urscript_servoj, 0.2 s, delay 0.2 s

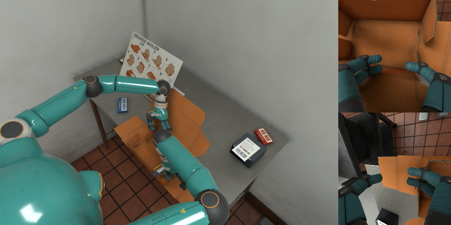R joints 102 50 -86 109 90 -98 -10, 422 -165 88, 0 -36 -93, 1 93 -36, 48, tips 0 -33 130, 12 33 131, -12 32 130. L joints 98 37 -83 57 119 -89 -50, 527 84 77, -34 -21 -92, -7 98 -20, 45, tips 0 30 128, 12 -32 131, -12 -32 131. Torso joints 463. Base. Camera 115 -438 972, 46 49 -74, 74 -67 2
servoj([1.7787, 0.8726, -1.5067, 1.8995, 1.5682, -1.7037, -0.1696]) # right
rq_move(158) # right
set_thumb([0.000, -0.033, 0.130]) # right
set_index([0.012, 0.033, 0.131]) # right
set_middle([-0.012, 0.032, 0.130]) # right
servoj([1.7140, 0.6477, -1.4531, 0.9951, 2.0765, -1.5548, -0.8700]) # left
rq_move(163) # left
set_thumb([0.000, 0.030, 0.128]) # left
set_index([0.012, -0.032, 0.131]) # left
set_middle([-0.012, -0.032, 0.131]) # left
set_torso([0.463])
set_base([0.000, 0.000, 0.0000])

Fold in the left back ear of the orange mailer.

servoj([1.7669, 0.8129, -1.5166, 1.6926, 1.5304, -1.6874, -0.3173]) # right
set_middle([-0.012, 0.033, 0.131]) # right
servoj([1.6772, 0.6478, -1.4431, 0.9868, 2.0894, -1.5313, -0.9054]) # left
rq_move(159) # left
set_thumb([0.000, 0.033, 0.132]) # left
